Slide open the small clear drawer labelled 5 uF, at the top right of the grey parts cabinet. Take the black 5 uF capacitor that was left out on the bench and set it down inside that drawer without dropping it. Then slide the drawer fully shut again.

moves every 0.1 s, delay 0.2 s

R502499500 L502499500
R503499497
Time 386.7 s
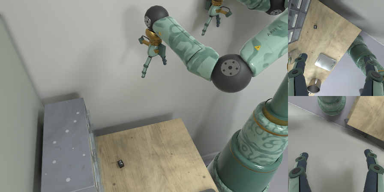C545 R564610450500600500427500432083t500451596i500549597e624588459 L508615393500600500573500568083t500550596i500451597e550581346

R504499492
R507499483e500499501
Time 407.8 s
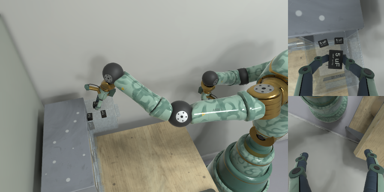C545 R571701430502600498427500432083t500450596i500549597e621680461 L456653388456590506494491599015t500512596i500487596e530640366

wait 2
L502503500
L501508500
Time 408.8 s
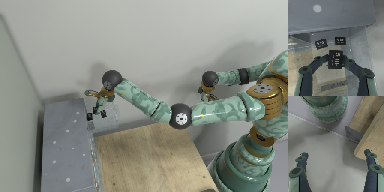C545 R571701430502600498427500432083t500450596i500549597e621679461 L455661388456590506494490599015t500512596i500487596e530643366

L500516500
L500515500
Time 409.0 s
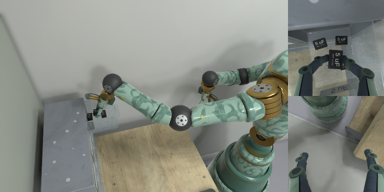C545 R571701430502600498427500432083t500450596i500549597e621679461 L454665388456590506494490599015t500512596i500487596e531645365

L501513500
L501511500
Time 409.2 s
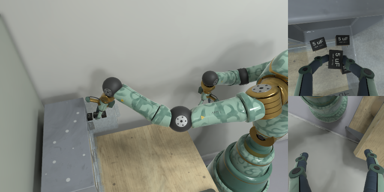C545 R571701430502600498427500432083t500450596i500549597e621680461 L454669388456590506494490599015t500512596i500487596e531646366

L501509500
L502507500t500488495i500519492
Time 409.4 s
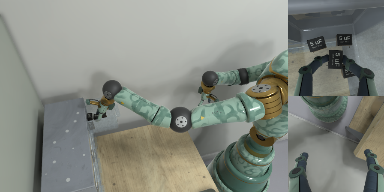C545 R571701430502600498427500432083t500450596i500549597e621680461 L454672389456590506494490599015t500512596i500487596e531647366

L502504500t500496499i500507498
Lt500501500i500499500
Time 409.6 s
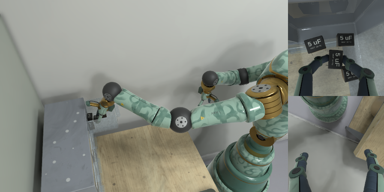C545 R571701430502600498427500432083t500450596i500549597e621680461 L453674389456590506494490599015t500512596i500487596e531648366

Lt500503500i500497500
Lt500504500i500496500
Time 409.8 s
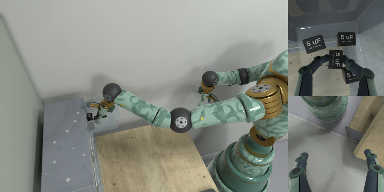C545 R571701430502600498427500432083t500450596i500549597e621679461 L453675389456590506494490599016t500513596i500486596e531648366

hold
hold
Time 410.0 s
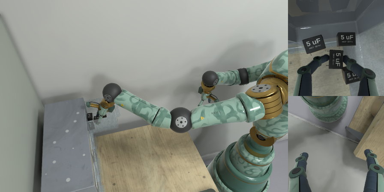C545 R571701430502600498427500432083t500450596i500549597e621679461 L453675389456590506494490599020t500515596i500484596e531648366

Lt500502500
Li500499500
hold
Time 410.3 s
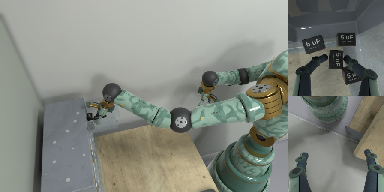C545 R571701430502600498427500432083t500450596i500549597e621679461 L453675389456590506494490599025t500518596i500482597e531648366

Lt500501500
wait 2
L503493499
L504487499
L505481499
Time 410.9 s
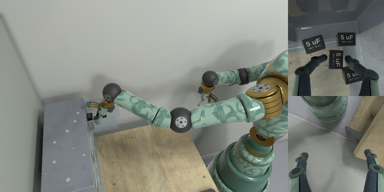C545 R571701430502600498427500432083t500450596i500549597e621680461 L453675389456590506494490599027t500519596i500482597e531648366

L505477499
L505475499
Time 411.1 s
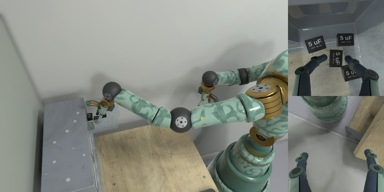C545 R571701430502600498427500432083t500450596i500549597e621679461 L454672388456590506494490599027t500519596i500482597e531648366

L505474500
L506473500
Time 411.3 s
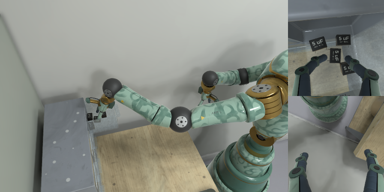C545 R571701430502600498427500432083t500450596i500549597e621680461 L454668388456590506494490599027t500519596i500481597e531646366

L508474500
L513479501499499503500
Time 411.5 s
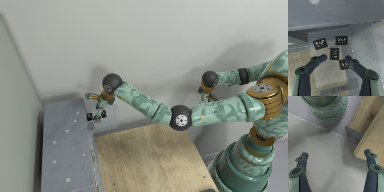C545 R571701430502600498427500432083t500450596i500549597e621680461 L455662388456590506494490599027t500519596i500481597e530644366

L520485504498499506500e504508483
L530491507497498511500
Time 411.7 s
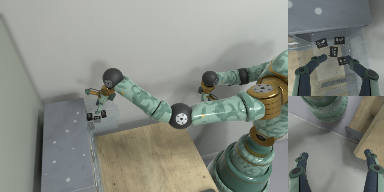C545 R571701430502600498427500432083t500450596i500549597e621679461 L456657388456590506494490599027t500519596i500481597e530642366

L539495509496498514500
L543496510495498516500
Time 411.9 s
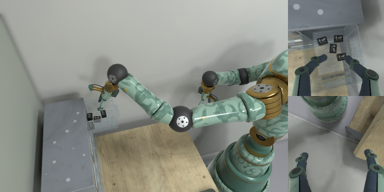C545 R571701430502600498427500432083t500450596i500549597e621679461 L459654389452588504494492599027t500519596i500481597e531644362

L541498510495498516500
L532507508496498514500
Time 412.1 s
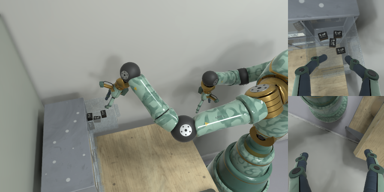C545 R571701430502600498427500432083t500450596i500549597e621679461 L467653391444583501493494600027t500519596i500481597e533648355

L521517504497498511500
L510523500498499509500
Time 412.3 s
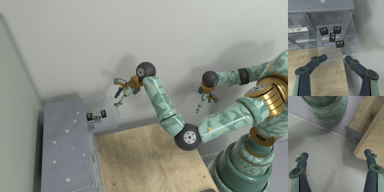C545 R571701430502600498427500432083t500450596i500549597e621679461 L475652393434575496492497600027t500519596i500481597e536650349

L502523498499500506500e506503490
L493515496499500503500
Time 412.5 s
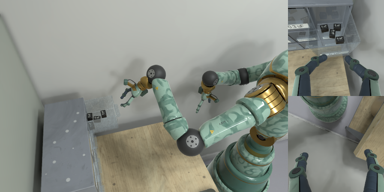C545 R571701430502600498427500432083t500450596i500549597e621679461 L480656394428569494490499600027t500519596i500481597e538652346

L485507495
L482502495500500501500
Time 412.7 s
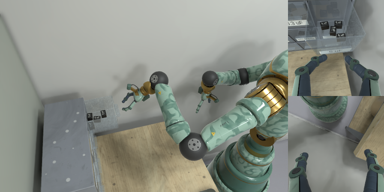C545 R571701430502600498427500432083t500450596i500549597e621679461 L480661394425565493490500600027t500519596i500481597e539653343

L481499494
L475498492
